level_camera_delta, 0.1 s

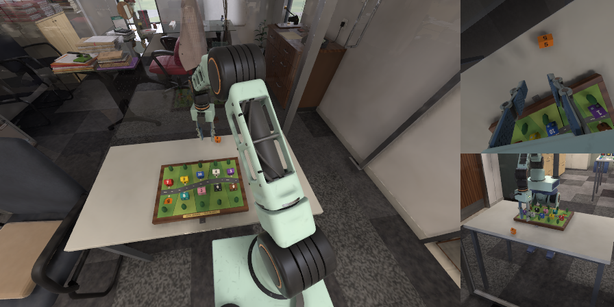R -122 585 597, 0 100 0, 99 0 -11, 46. Base. Camera 1412, 0 77 64, 100 0 0

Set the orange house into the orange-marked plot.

R530502541501504500500 B500500500
